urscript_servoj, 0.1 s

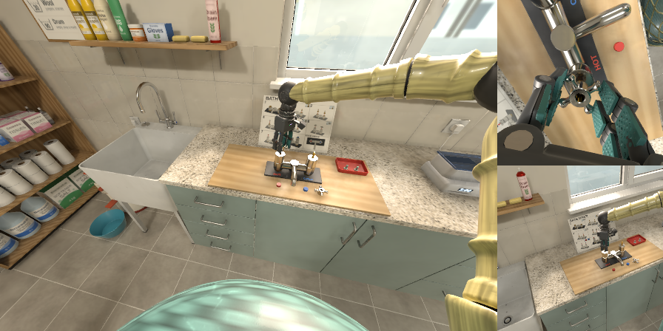R joints 121 23 57 92 -60 -72 8, 784 -37 173, -1 0 -100, -74 68 0, 46. Torso joints 656. Base. Camera 133 13 612, 74 12 -66, 16 -99 0
servoj([2.1142, 0.4049, 0.9874, 1.6087, -1.0539, -1.2534, 0.1399])
rq_move(150)
set_torso([0.656])
set_base([0.000, 0.000, 0.0000])

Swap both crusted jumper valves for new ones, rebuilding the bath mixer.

servoj([2.1127, 0.3995, 0.9686, 1.6135, -1.0518, -1.2307, 0.2347])
rq_move(172)
set_base([0.000, 0.000, -0.0001])
